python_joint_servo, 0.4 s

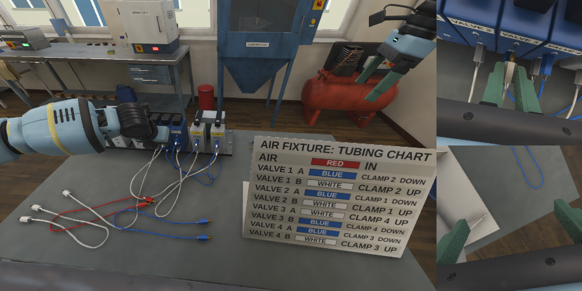R joints 132 35 -93 45 105 -104 -60, 621 -363 1190, 6 17 -98, 95 -31 0, 110. L joints 111 50 -99 104 60 -65 64, 591 259 958, 51 0 -86, 1 -100 0, 15. Torso joints 453. Base. Head 5 44. Camera 167 7 1372, 72 6 -69, 9 -100 0
right.servo_j([2.304, 0.612, -1.624, 0.777, 1.833, -1.807, -1.043])
right.gripper.move(0.110)
left.servo_j([1.936, 0.875, -1.735, 1.824, 1.048, -1.129, 1.111])
left.gripper.move(0.015)
torso.move(0.453)
base.move(0.000, 0.000, 0.000)
head.move(0.087, 0.768)

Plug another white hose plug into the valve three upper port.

left.servo_j([1.932, 0.857, -1.728, 1.780, 1.060, -1.119, 1.084])
left.gripper.move(0.000)
head.move(0.089, 0.766)
